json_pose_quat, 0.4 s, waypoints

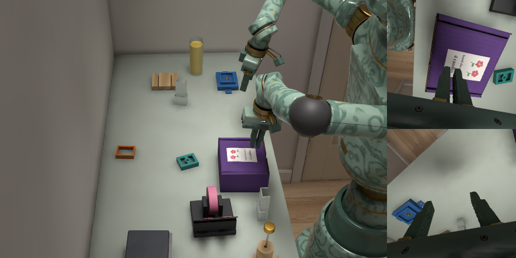R 419 -267 163, 16 -6 -98, 42 91 1, 62. L 428 1 129, 12 0 -99, 99 -5 12, 6. Base. Camera 686 1130 1170, -5 -76 -65, -100 6 0
{"right": {"position": [0.419, -0.267, 0.163], "rotation": [0.086, 0.213, 0.973, -0.013], "gripper": 0.062}, "left": {"position": [0.428, 0.001, 0.129], "rotation": [0.041, 0.722, 0.689, 0.042], "gripper": 0.006}, "base": [0.000, 0.000, 0.000]}

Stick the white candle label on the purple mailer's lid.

{"left": {"position": [0.435, 0.001, 0.130], "rotation": [0.004, 0.723, 0.691, 0.000], "gripper": 0.008}}
